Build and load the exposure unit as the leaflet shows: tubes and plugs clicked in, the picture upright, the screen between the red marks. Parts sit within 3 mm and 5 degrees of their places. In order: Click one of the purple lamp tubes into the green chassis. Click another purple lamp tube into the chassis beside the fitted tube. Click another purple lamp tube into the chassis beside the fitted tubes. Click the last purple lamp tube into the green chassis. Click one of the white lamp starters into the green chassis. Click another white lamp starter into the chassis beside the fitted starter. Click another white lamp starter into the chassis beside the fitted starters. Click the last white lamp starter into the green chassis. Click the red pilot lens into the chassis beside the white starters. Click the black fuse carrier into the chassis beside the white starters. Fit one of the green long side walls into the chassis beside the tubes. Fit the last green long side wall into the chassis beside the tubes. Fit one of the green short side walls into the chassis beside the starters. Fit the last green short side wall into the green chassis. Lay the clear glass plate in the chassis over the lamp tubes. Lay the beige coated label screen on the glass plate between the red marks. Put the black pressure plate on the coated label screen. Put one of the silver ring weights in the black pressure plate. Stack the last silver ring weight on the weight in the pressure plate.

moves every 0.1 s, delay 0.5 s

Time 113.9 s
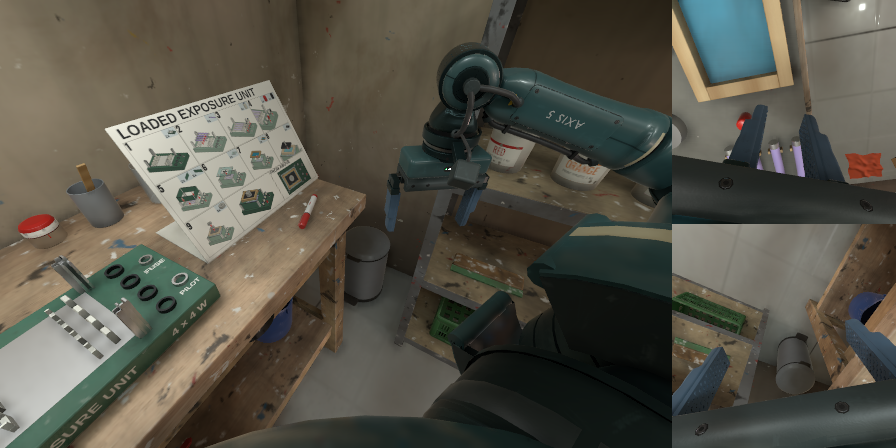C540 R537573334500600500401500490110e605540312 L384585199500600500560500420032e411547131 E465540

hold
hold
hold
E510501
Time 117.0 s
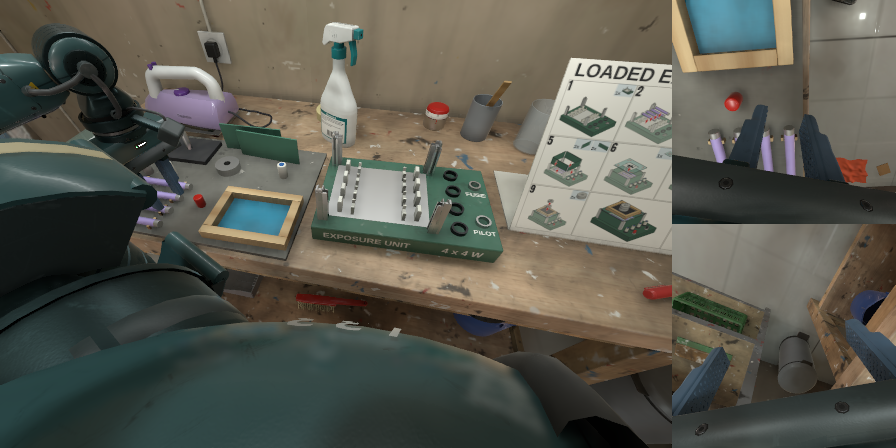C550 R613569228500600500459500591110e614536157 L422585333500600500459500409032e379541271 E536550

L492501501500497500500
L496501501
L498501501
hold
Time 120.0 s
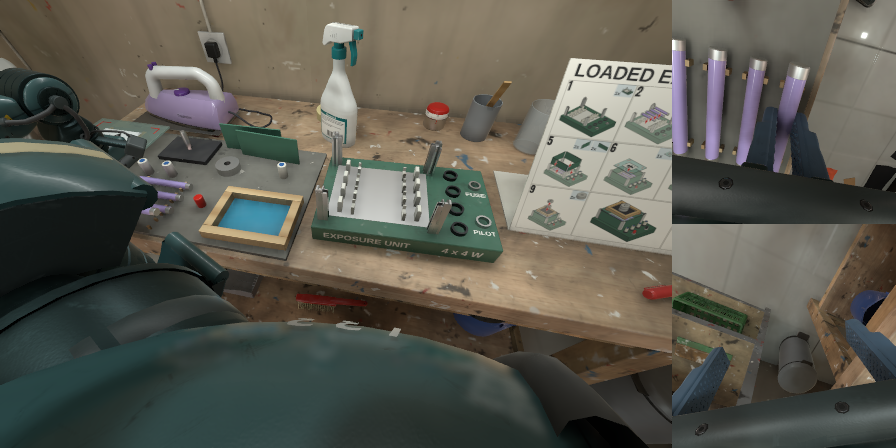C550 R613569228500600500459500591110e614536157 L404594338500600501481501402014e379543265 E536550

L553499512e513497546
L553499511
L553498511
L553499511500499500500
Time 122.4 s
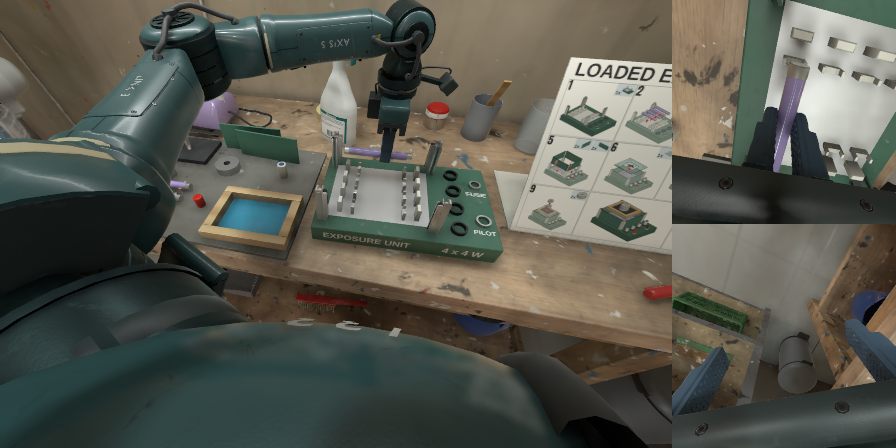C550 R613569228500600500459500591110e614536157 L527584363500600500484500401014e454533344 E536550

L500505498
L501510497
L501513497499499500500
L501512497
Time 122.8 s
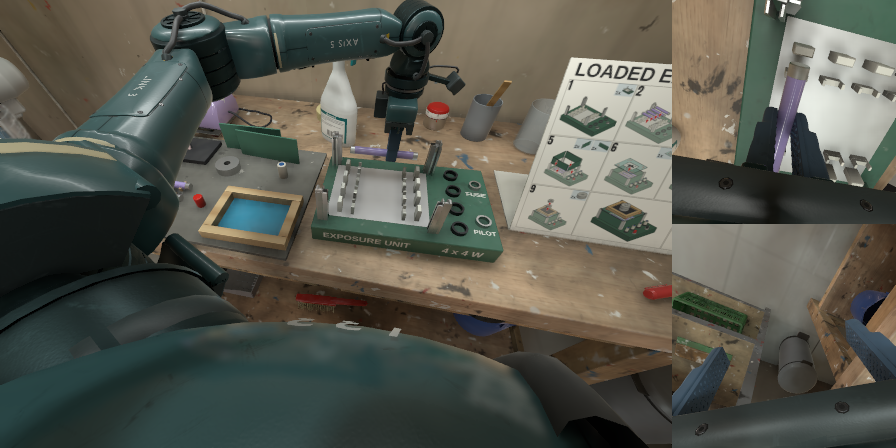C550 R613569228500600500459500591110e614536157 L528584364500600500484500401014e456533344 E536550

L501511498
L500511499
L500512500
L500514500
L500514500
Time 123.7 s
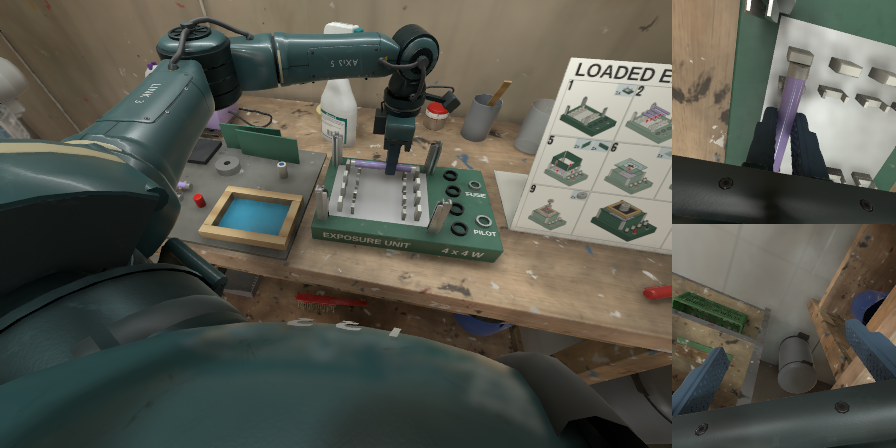C550 R613569228500600500459500591110e614536157 L529592362500600500485500401014e456536345 E536550

L500505500
L500501500
L500497500500500500500
hold
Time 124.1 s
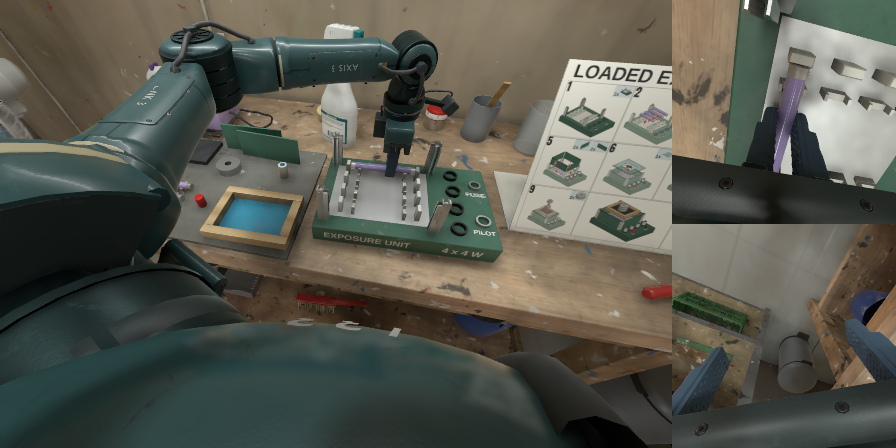C550 R613569228500600500459500591110e614536157 L529592363501600500485501401014e456537345 E536550

hold
hold
L501498500500500500514
L500499500
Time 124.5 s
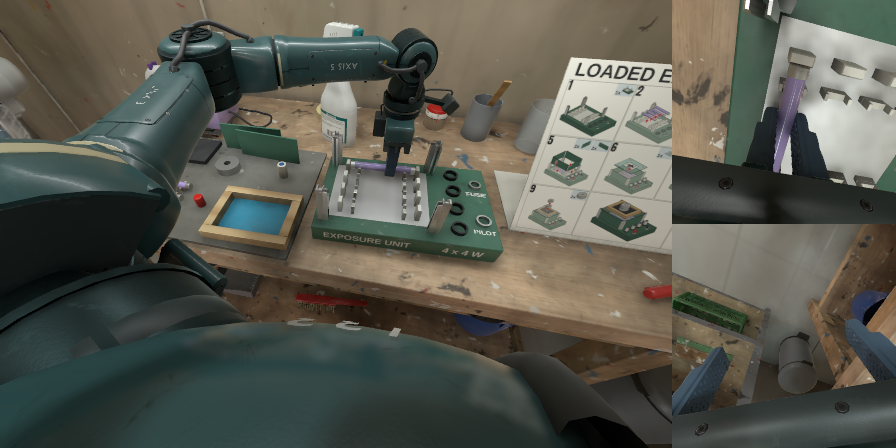C550 R613569228500600500459500591110e614536157 L529592363500600500485500401014e455537345 E536550

L500500500
L499500500
L500489500
L498476499
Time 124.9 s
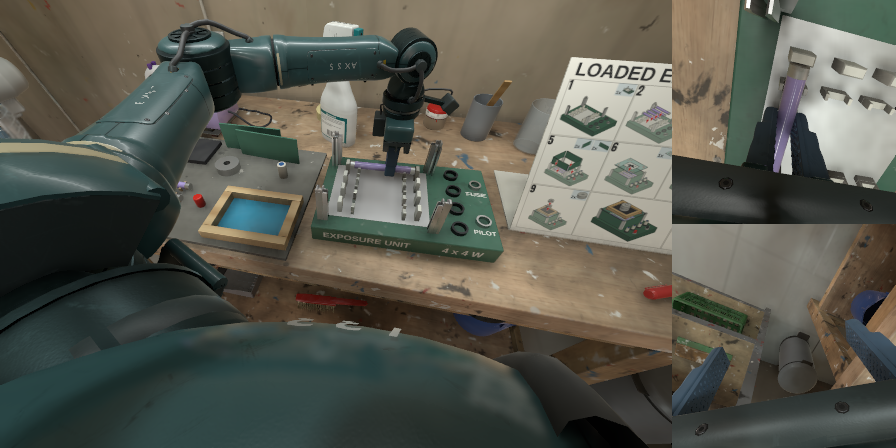C550 R613569228500600500459500591110e614536157 L529592362501600500485500401014e455537344 E536550

L490465498
L478463497500500500504
L463477495
L451496493500501500500
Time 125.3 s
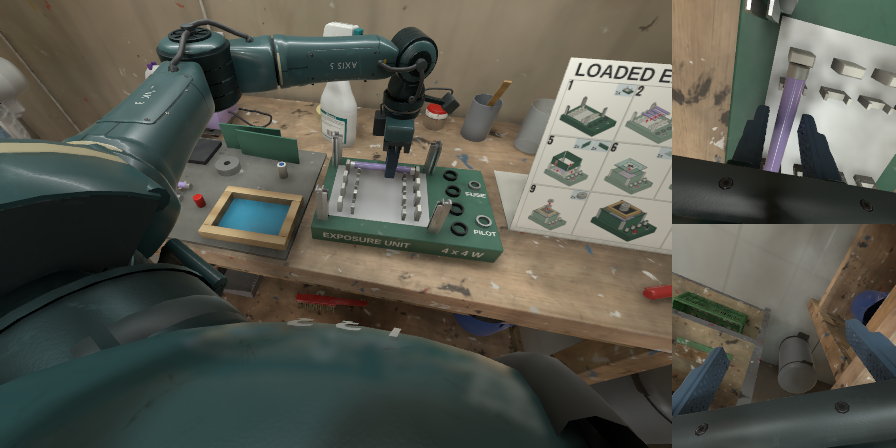C550 R613569228500600500459500591110e614536157 L529592362501600500485500401028e455537345 E536550

L444508492
L443509492499501501500
L444508492
L444508492
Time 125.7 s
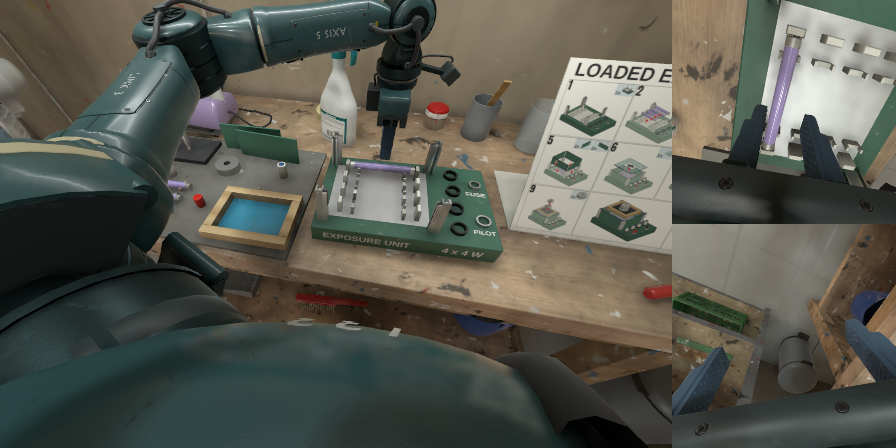C550 R613569228500600500459500591110e614536157 L523578362501600500485501401032e451532344 E536550

L444508492
L444508492500501500500
L444508492
L444508492
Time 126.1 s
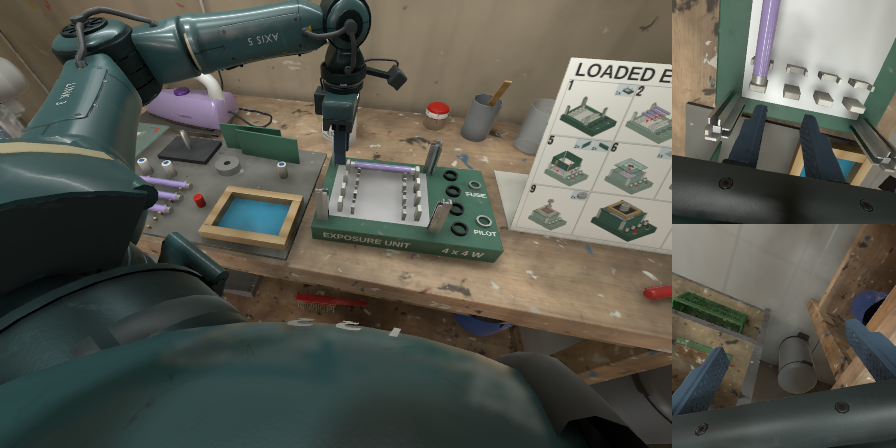C550 R613569228500600500459500591110e614536157 L497580358500600500484500401032e425534338 E536550

L444508493
L444508493499501501500
L444508492
Re500500499 L444508492e474506455
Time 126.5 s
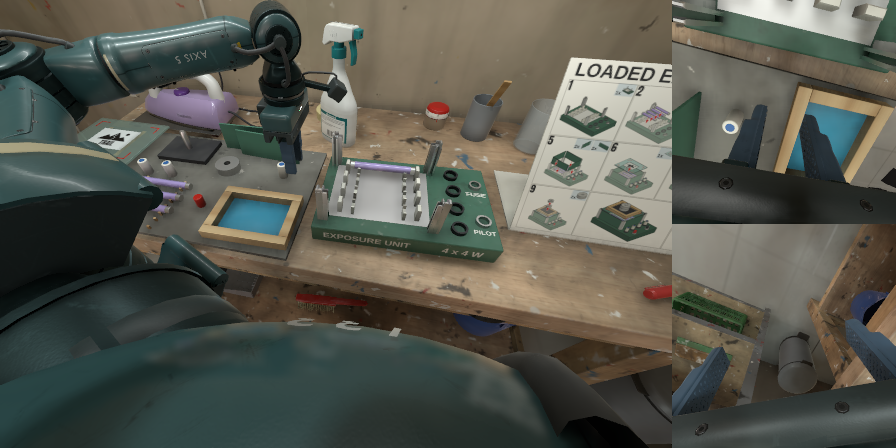C550 R613569228500600500459500591110e614536157 L474584355501600501483501402032e405536324 E536550

L444508492
L445508492
L444508492500501500500
L445508492e489502460
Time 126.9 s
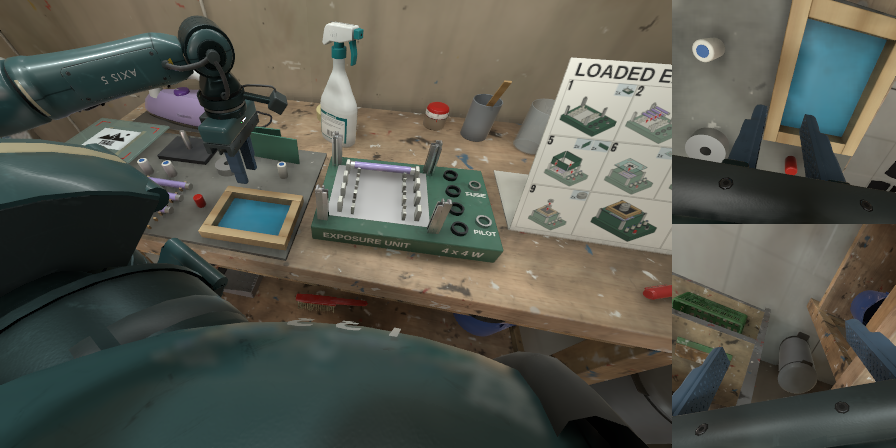C550 R613569228500600500459500591110e614536157 L451587352500600500482500402032e390537307 E536550

L448508493e493504467
L454507494e495502472
L466505496e497502480
L478503497
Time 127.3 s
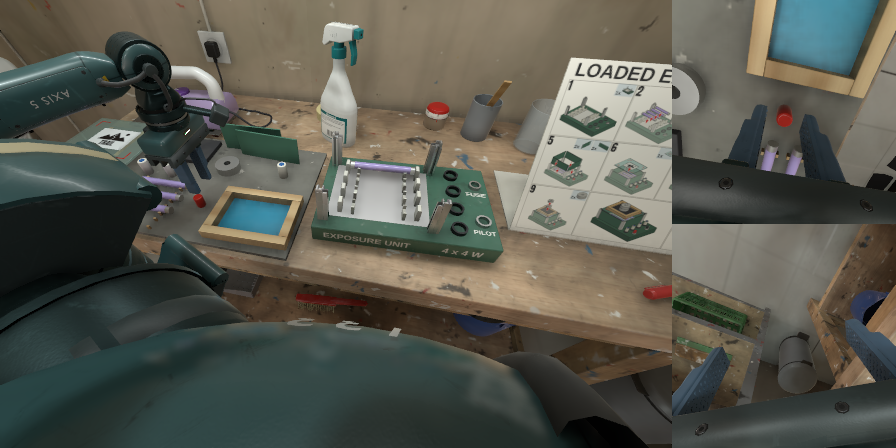C550 R613569228500600500459500591110e614536157 L430590349500600500482500402032e383539293 E536550

L488502499
L493501499
hold
hold
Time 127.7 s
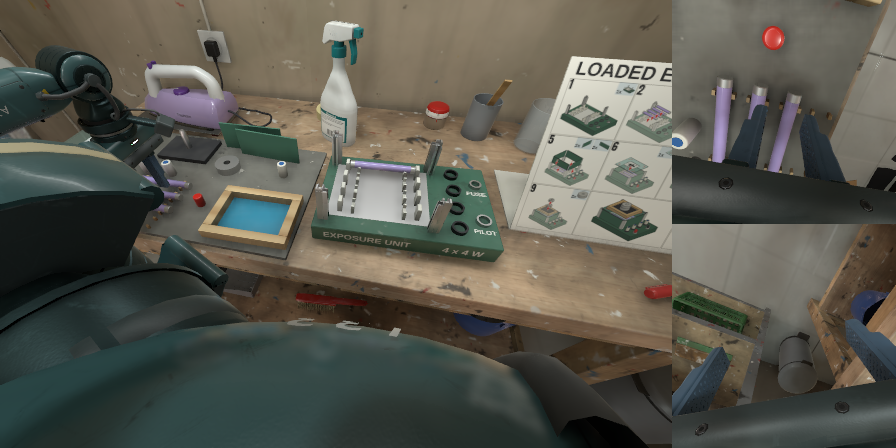C550 R613569228500600500459500591110e614536157 L408593346501600500481500402032e380540276 E536550

hold
L496507501500501501493
L492515502
L493519502
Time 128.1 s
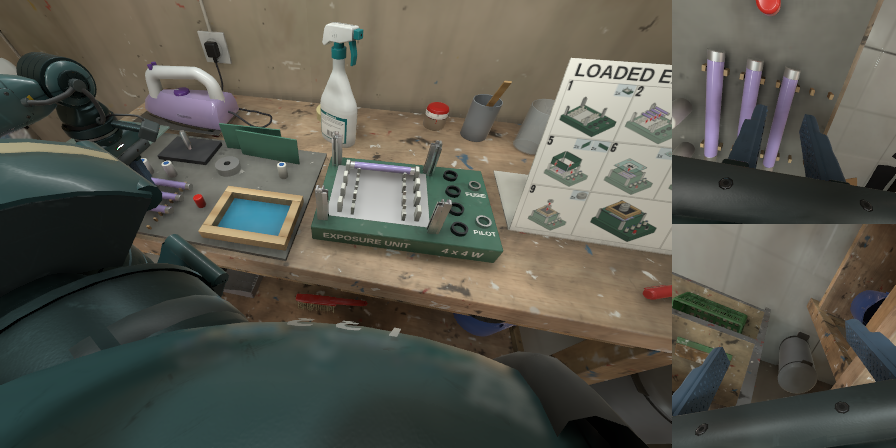C550 R613569228500600500459500591110e614536157 L405594345500600500481500402032e379540274 E536550

L496518501
L499515500
L499512500
L500506500
hold
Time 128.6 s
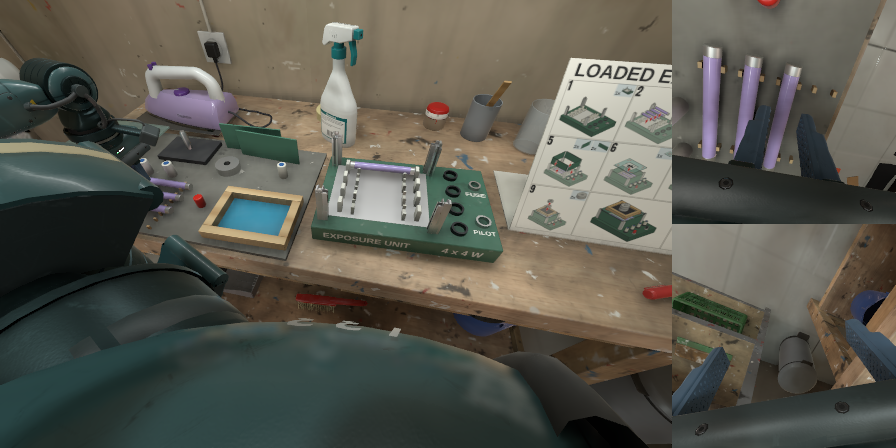C550 R613569228500600500459500591110e614536157 L403598346499600500480500402025e379540274 E536550

L500500500
L500500500500500500475
hold
L500500500
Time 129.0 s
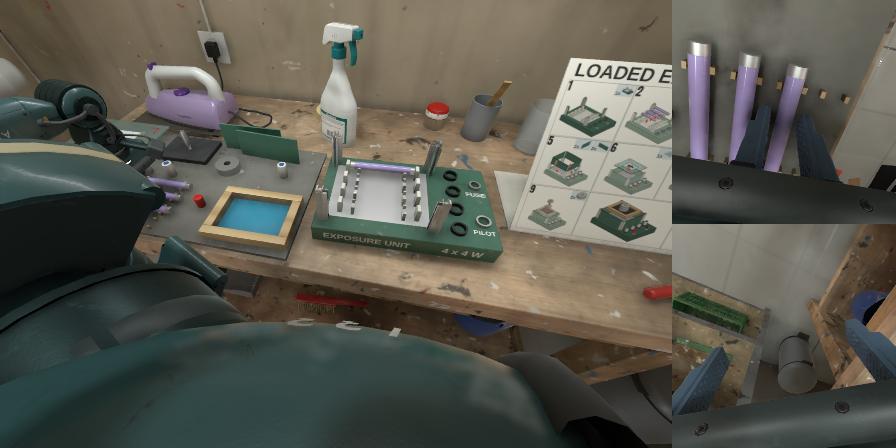C550 R613569228500600500459500591110e614536157 L402603346499600500480500402025e379540275 E536550

hold
hold
hold
L501488500e500503499
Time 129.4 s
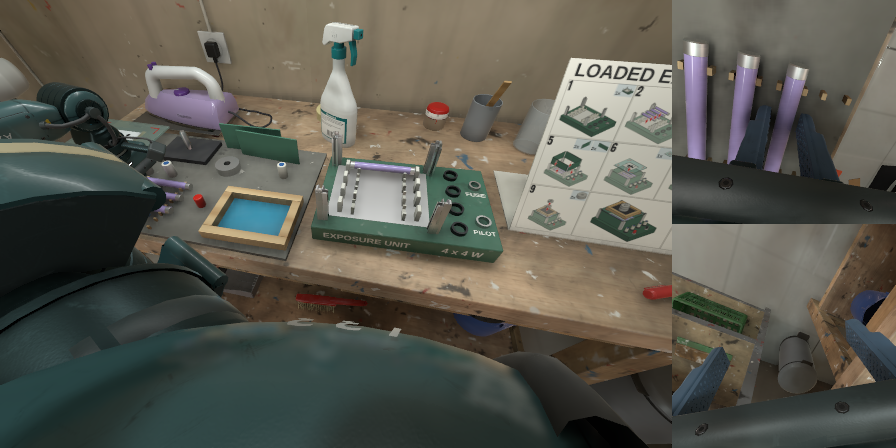C550 R613569228500600500459500591110e614536157 L402604346499600500480500402023e379540275 E536550

L505474500e500501500
L516464501e500499504
L529462502e501499512
L542471503500499500500
L551484503
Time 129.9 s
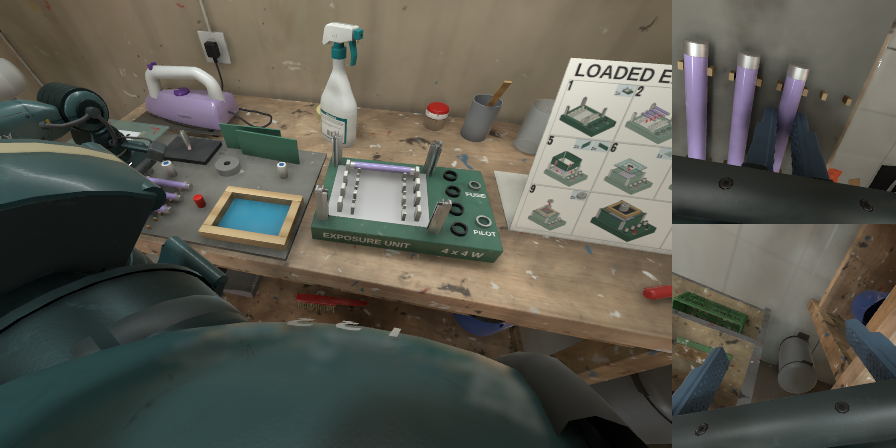C550 R613569228500600500459500591110e614536157 L402604346499600500480500402014e379540274 E536550

L556493503
L558496503
L557498504
L557498504500499499500
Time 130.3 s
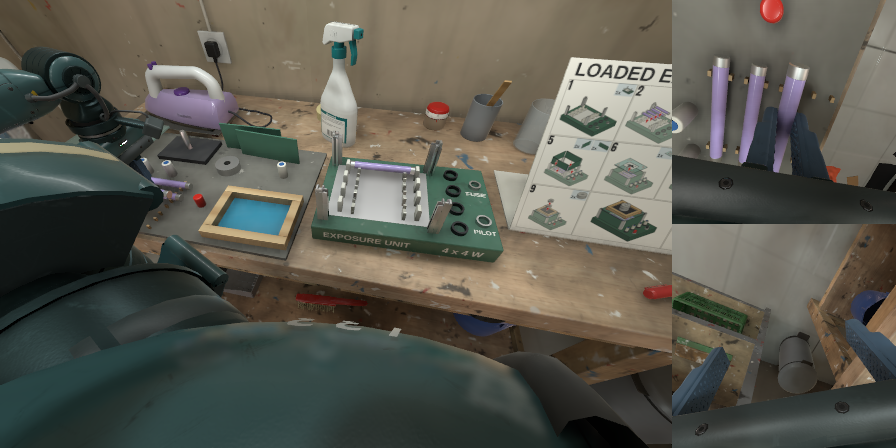C550 R613569228500600500459500591110e614536157 L410589346499600500480500402014e380540279 E536550

L557497503
L557497503
L557498503
L557498504501499500500
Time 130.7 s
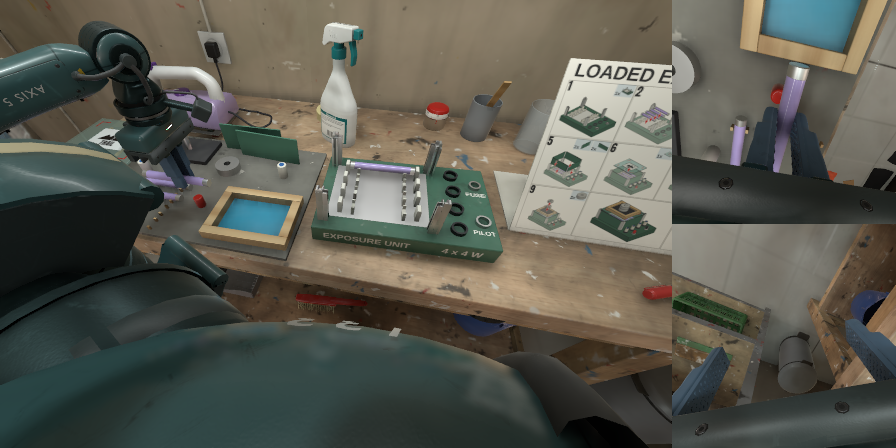C550 R613569228500600500459500591110e614536157 L434586348499600500481500402014e384538294 E536550

L557497504
Re500501500 L557497504e542496539
L557498503500499499500e544493535
L557497504e548493532
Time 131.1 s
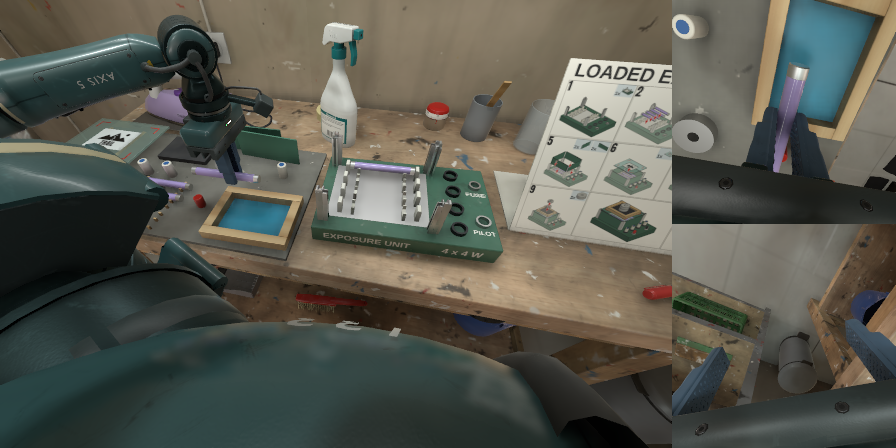C550 R613569228500600500459500591110e614536157 L457585349500600500482500402014e394537313 E536550

L557497503
L557497503
L557498503
L556498503500499500500
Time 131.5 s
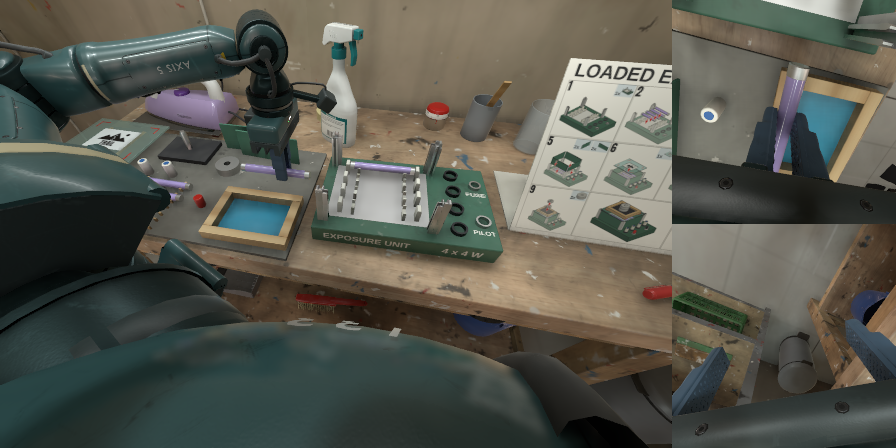C550 R613569228500600500459500591110e614536157 L481584350499600500483500402014e412535330 E536550

L552500503
L545502503
L530508502501500499500
L515511501
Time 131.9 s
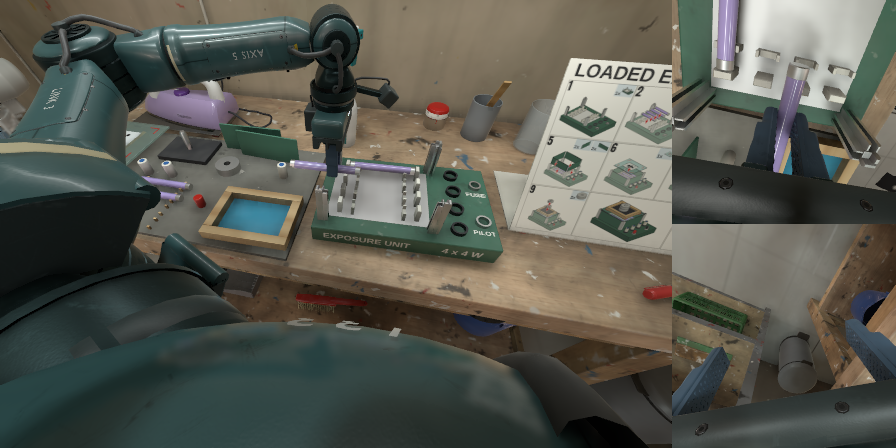C550 R613569228500600500459500591110e614536157 L502583352500600500484500401014e428534339 E536550

L504510501
L500506501
L500503500
L500501500
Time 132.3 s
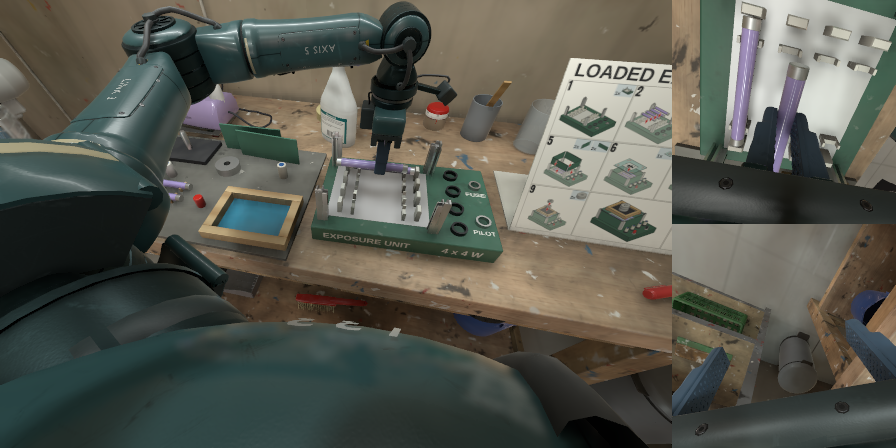C550 R613569228500600500459500591110e614536157 L525583353499600500484499401014e452534344 E536550

hold
hold
L499504500
L499508500
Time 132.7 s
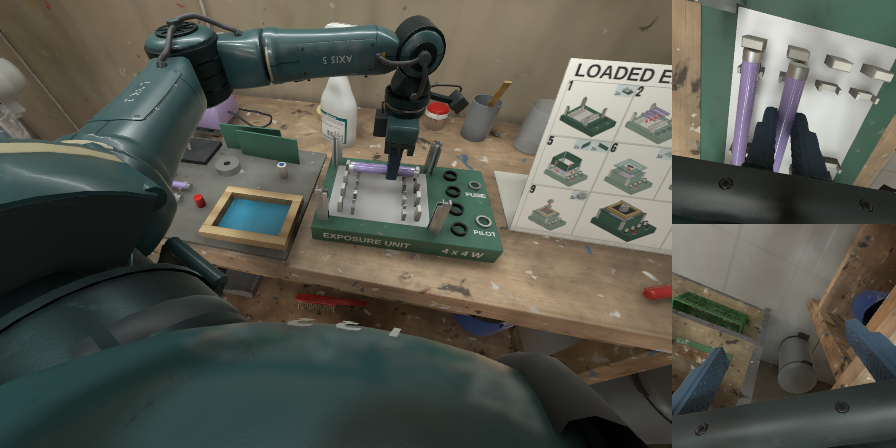C550 R613569228500600500459500591110e614536157 L528587353500600500485500401014e452535344 E536550

L499511500
L500510500
L500512500
L500514500
L500514500
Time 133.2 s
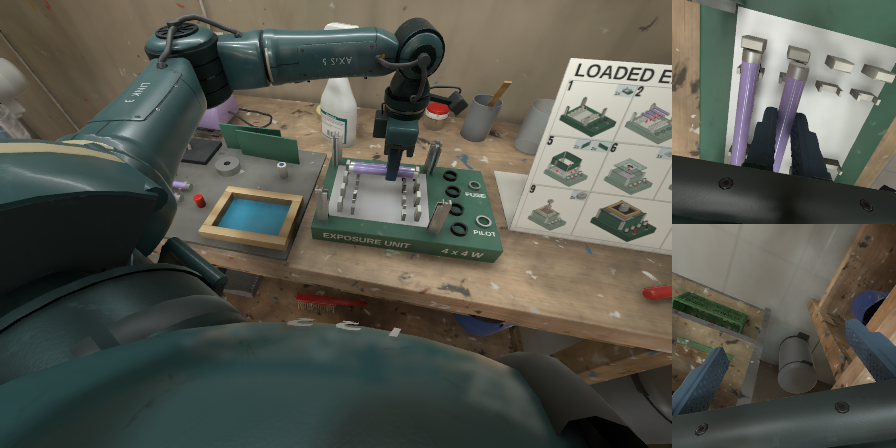C550 R613569228500600500459500591110e614536157 L527587353500600500484500401014e452536344 E536550

L500517500
L500518500
L500517500
L500511500
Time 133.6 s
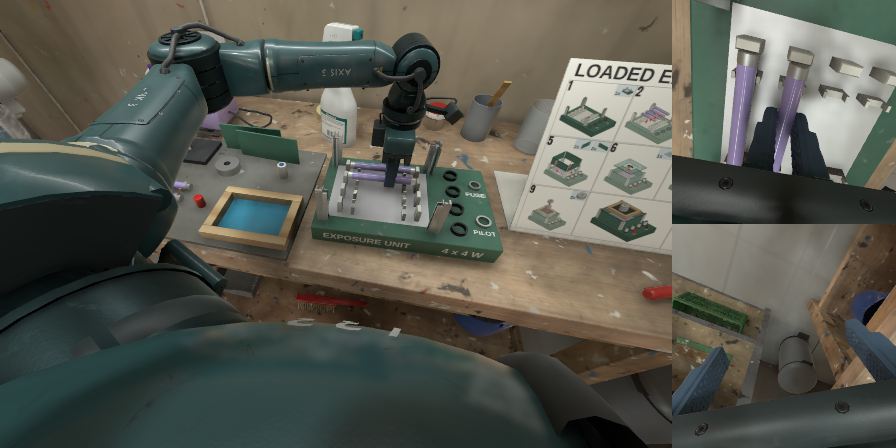C550 R613569228500600500459500591110e614536157 L527592353500600500485500401015e452538345 E536550

L500505500
L500500500
L500497500
L500496500
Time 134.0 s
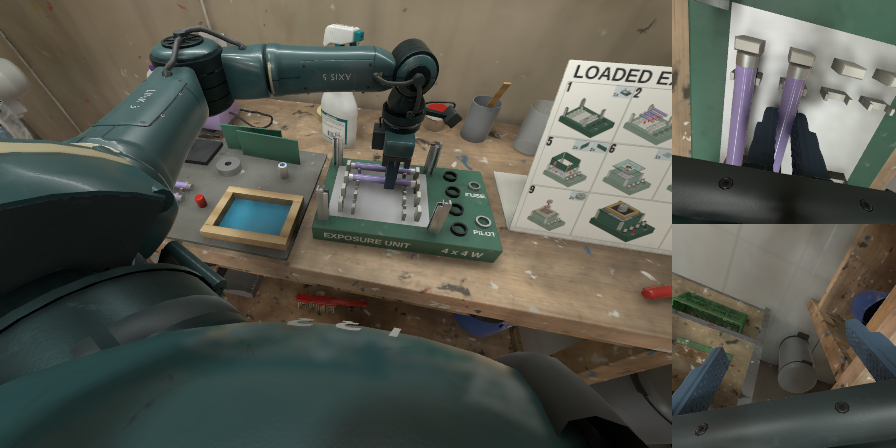C550 R613569228500600500459500591110e614536157 L528593354501600501485501401014e453538345 E536550

hold
hold
L500498500500500500511
L500499500
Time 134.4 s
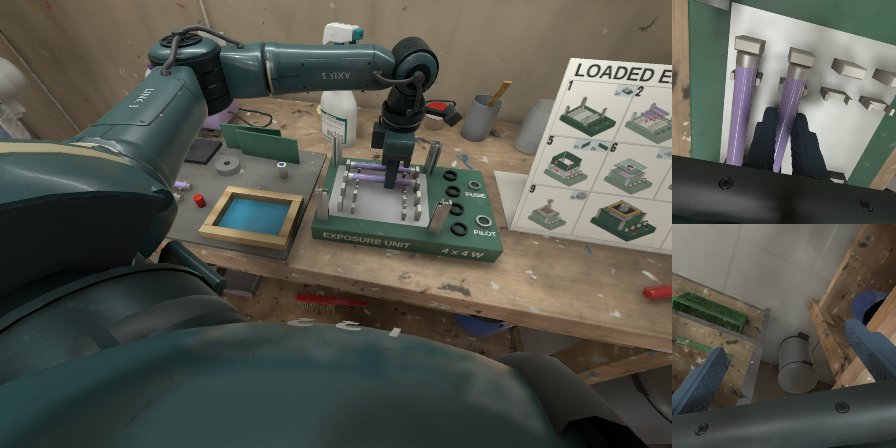C550 R613569228500600500459500591110e614536157 L527592353501600501485501401014e452538344 E536550

L500500500
L500500499
L500490499
L498478500500500501507
L487472500e489486499
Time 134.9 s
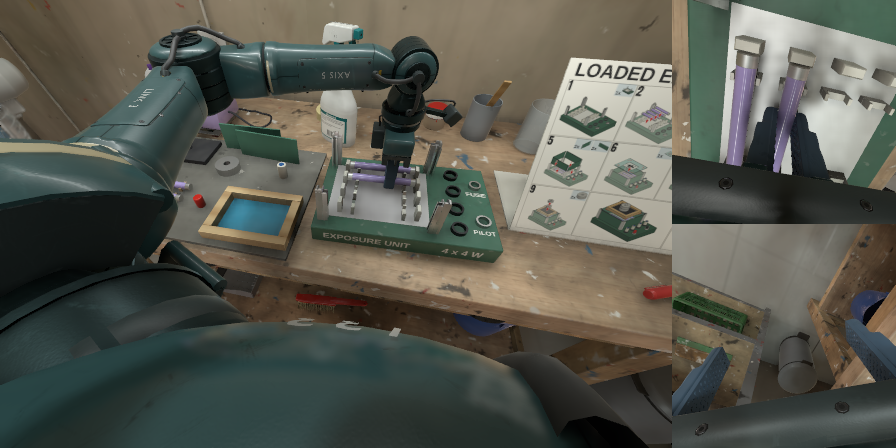C550 R613569228500600500459500591110e614536157 L527592353501600500485500401015e452538344 E536550

L472475500e474487497
L458487501
L450500501499501500500
L446506500
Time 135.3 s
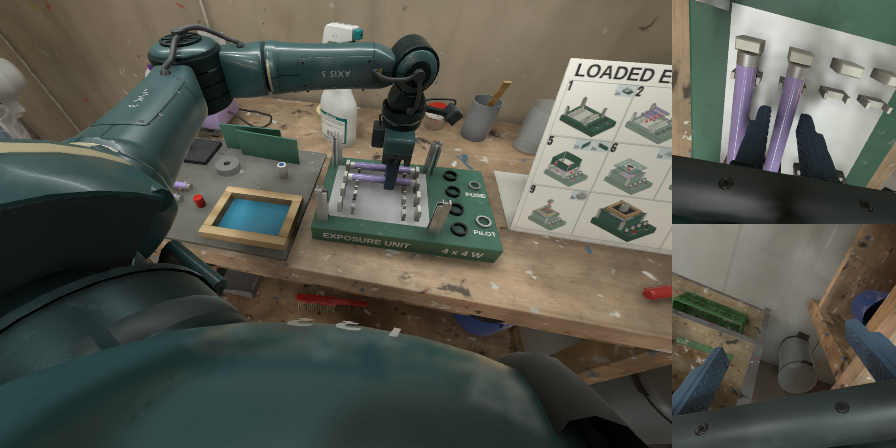C550 R613569228500600500459500591110e614536157 L527591353501600500485500401025e452537344 E536550

L445507500
L445506500
L447506501500501500500
L446506501
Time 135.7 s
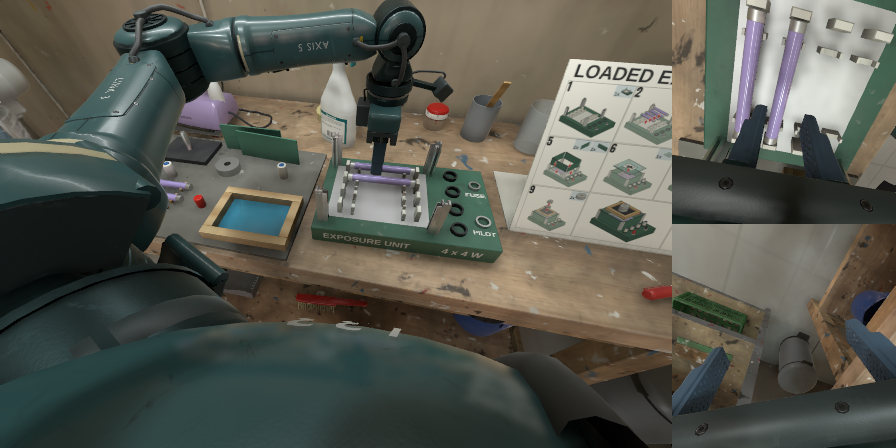C550 R613569228500600500459500591110e614536157 L515581353500600501485501401032e437534342 E536550

L446507500
L446507500
L447506500
L446506501
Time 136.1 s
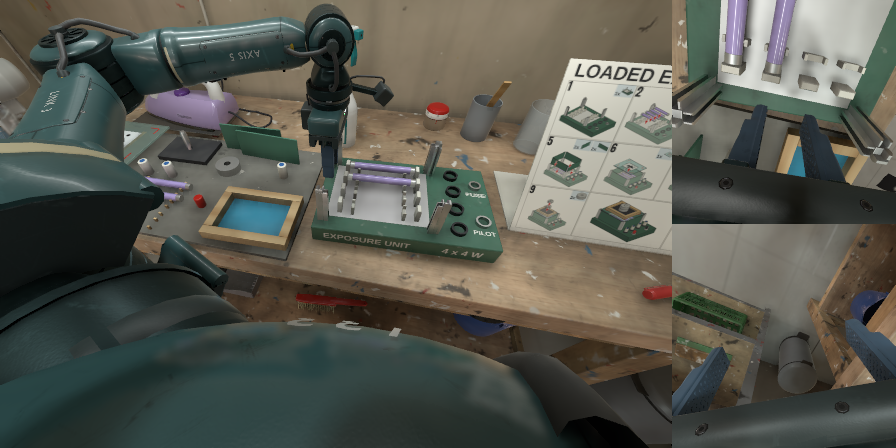C550 R613569228500600500459500591110e614536157 L495584353500600500484500401032e421535336 E536550

L446507500500501501500
L446507501e473502462
L446506501e478504463
Re501502501 L446506501499500500500e481504464
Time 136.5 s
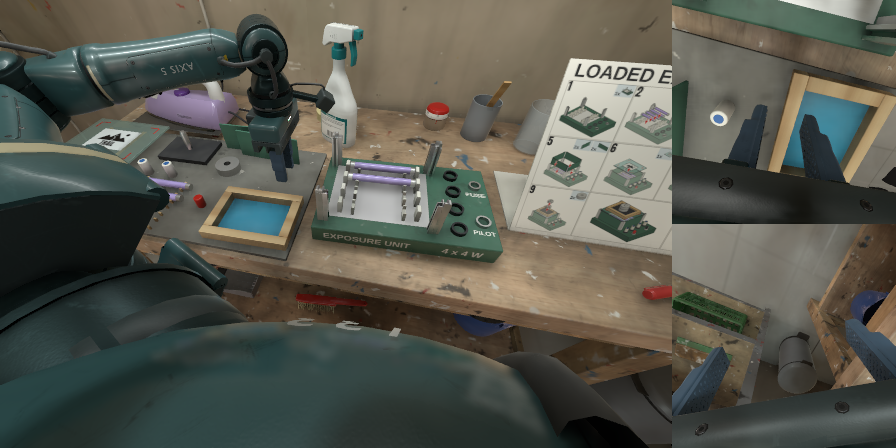C550 R613569228500600500459500591110e614536157 L470587354501600500483501401032e399537319 E536550

L446506500499501500500e483501466
L446506501e486500468
L446506500e489500471
Re500499500 L452506501e493502476
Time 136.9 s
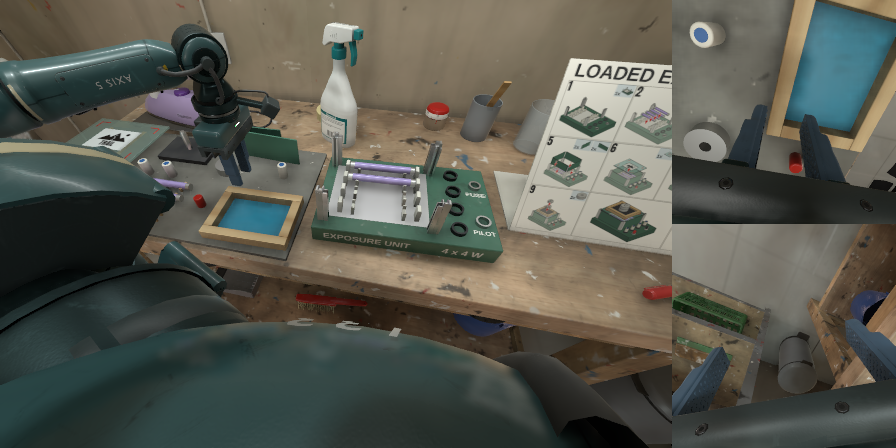C550 R613569228500600500459500591110e614536157 L447589354500600501482501402032e388537303 E536550

L459505501
L470504500
L480502500
L490501500
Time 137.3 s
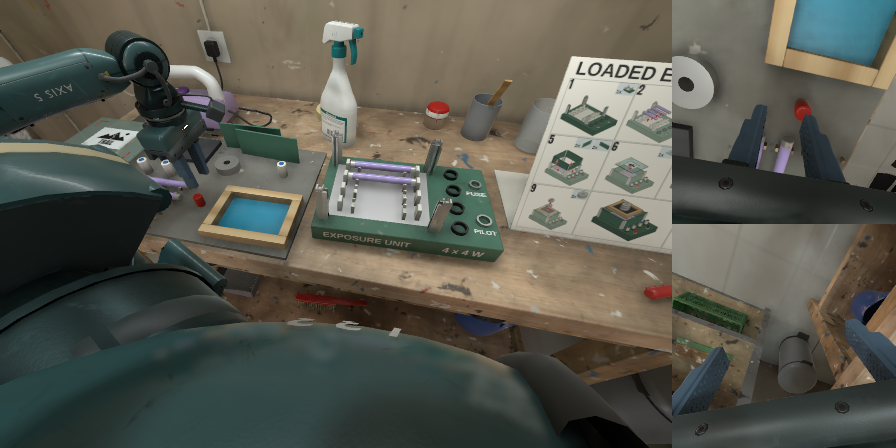C550 R613569228500600500459500591110e614536157 L424591354500600500481500402032e382537290 E536550

L495500501
L498500500
L499500500
hold
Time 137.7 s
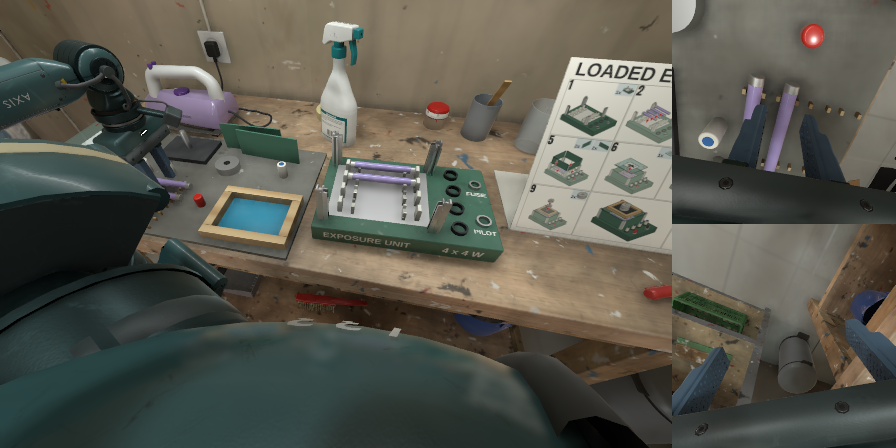C550 R613569228500600500459500591110e614536157 L409593354500600500481500402032e381538284 E536550

hold
L496508501501501500493
L492515501
L492519501
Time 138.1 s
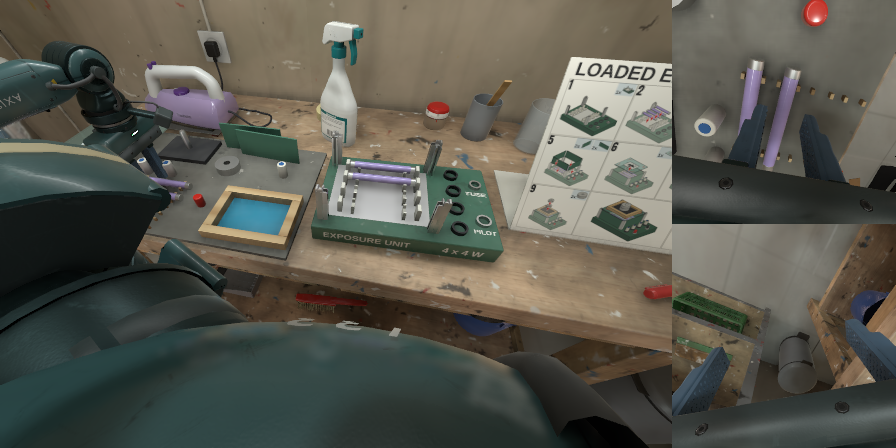C550 R613569228500600500459500591110e614536157 L407593354500600500481500402032e381538284 E536550

L496518501
L499515500e501504500
L500511500
L500506500
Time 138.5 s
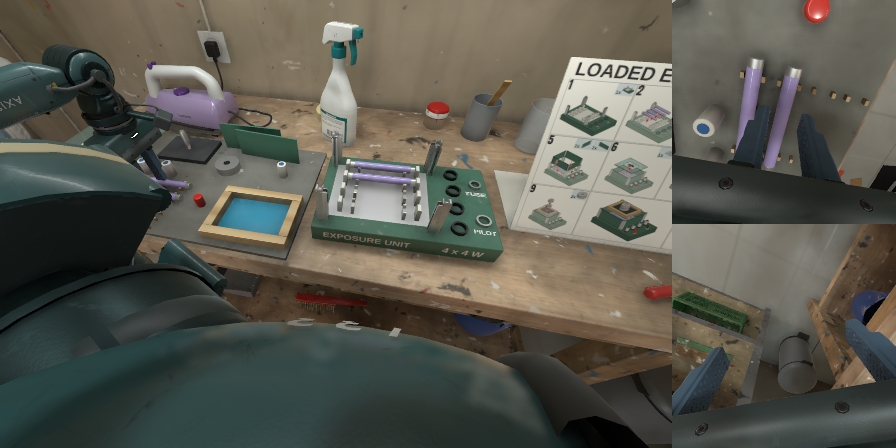C550 R613569228500600500459500591110e614536157 L406596355500600501480501402025e381538283 E536550

hold
hold
L500500500500500500475
hold
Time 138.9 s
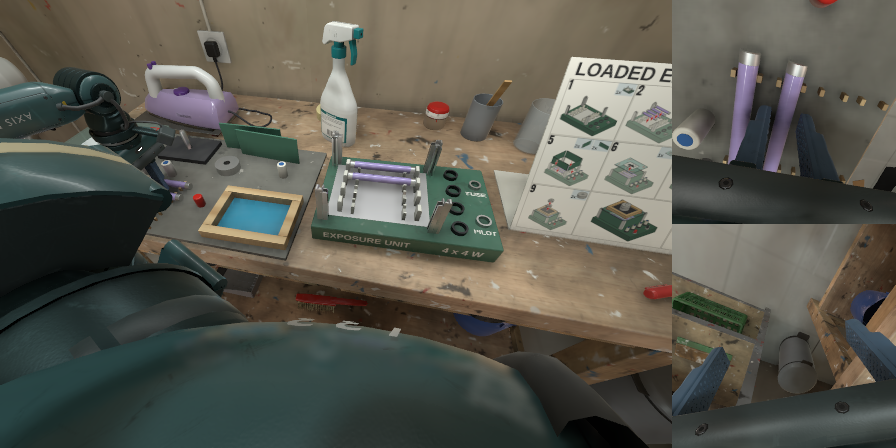C550 R613569228500600500459500591110e614536157 L404603355500600501480501402025e381539283 E536550

hold
hold
hold
hold
L502488499
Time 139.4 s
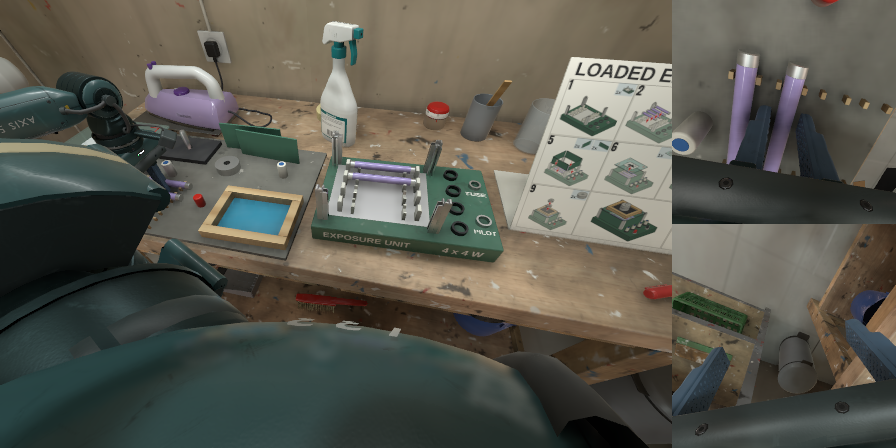C550 R613569228500600500459500591110e614536157 L404603355500600501480501402020e381539283 E536550

L505475499
L515465499
L527463498
L541471497500500500500e504501513
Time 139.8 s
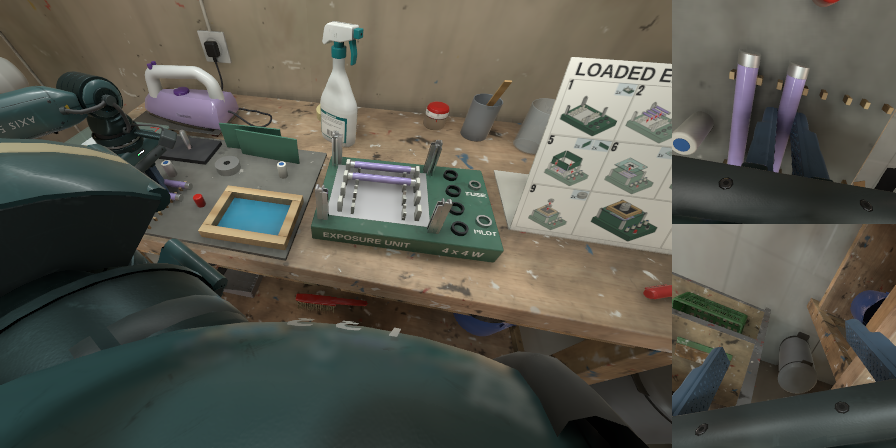C550 R613569228500600500459500591110e614536157 L404603355500600501480501402014e381539283 E536550

L550483496e505504519
L555492495
L555496495499499500500
L555497495
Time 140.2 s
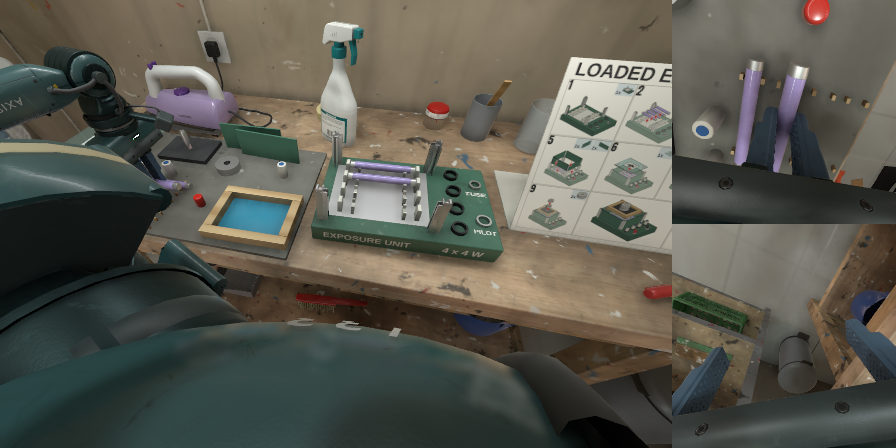C550 R613569228500600500459500591110e614536157 L410591354500600501480501402014e381537284 E536550

L556497495500499499500
L556498495
L556498495
L556497495
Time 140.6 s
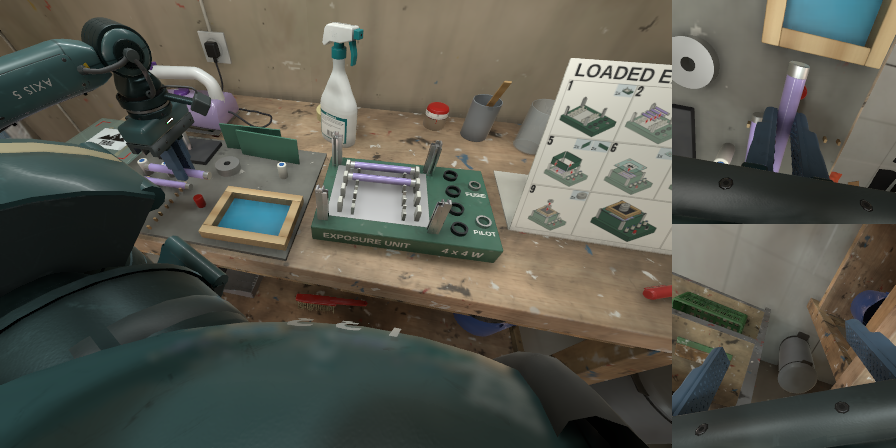C550 R613569228500600500459500591110e614536157 L429586353500600501481501402014e383538291 E536550

L556497495500499500500
L555497495
L555497495
Re501500500 L556497495e543495535
